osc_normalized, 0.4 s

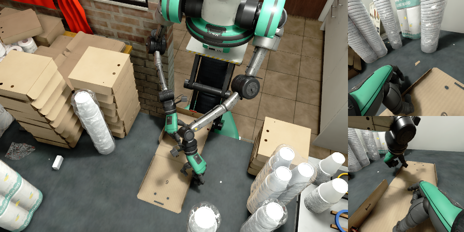R 432 -15 30, -1 60 -80, 100 1 -1, 72, tips 15 -12 123, 15 106 124, 6 44 74, -10 40 66, -21 39 60. L 631 81 37, 37 -16 -92, -31 -95 4, 24, tips 16 -20 106, 16 -74 108, 6 -44 74, -10 -40 66, -21 -39 60. Base. Camera 1053 185 1192, -51 -21 -83, -35 94 -2

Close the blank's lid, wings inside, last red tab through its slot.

[-0.100, 0.017, -0.083, 0.000, 0.000, 0.000, -0.48, 0.000, 0.000, 0.000, 0.000, 0.000, 0.000, 0.000, 0.000, 0.000, 0.000, 0.000, 0.000, 0.000, 0.000, 0.000, 0.029, 0.022, -0.013, 0.031, -0.032, 0.036, 0.49, 0.000, 0.000, 0.000, 0.000, 0.000, 0.000, 0.000, 0.000, 0.000, 0.000, 0.000, 0.000, 0.000, 0.000, 0.000, 0.000, 0.000, 0.000]
